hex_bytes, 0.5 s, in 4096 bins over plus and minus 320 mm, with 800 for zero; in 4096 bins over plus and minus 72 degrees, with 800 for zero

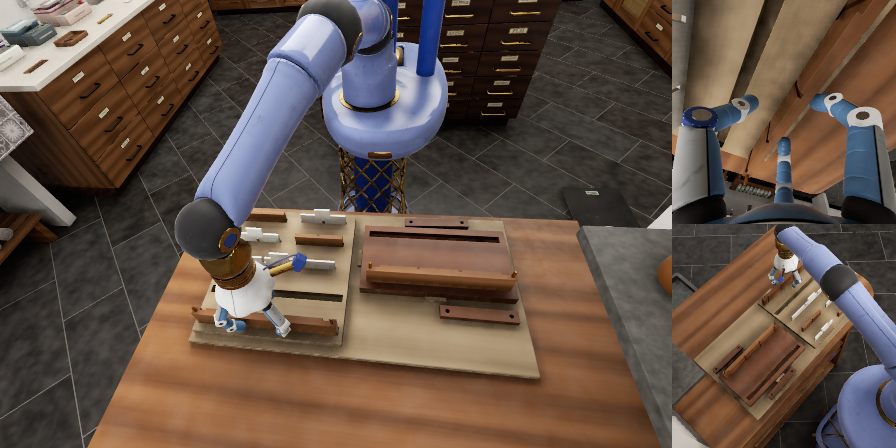R -177 547 244, 0 100 0, -12 0 -99, 66, tips 0 -41 146, 36 21 147, -35 21 147. Base. Camera 610, -7 77 63, 100 8 0

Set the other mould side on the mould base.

801801805800800800B648008748187BE7DF80083C7DB800800800800
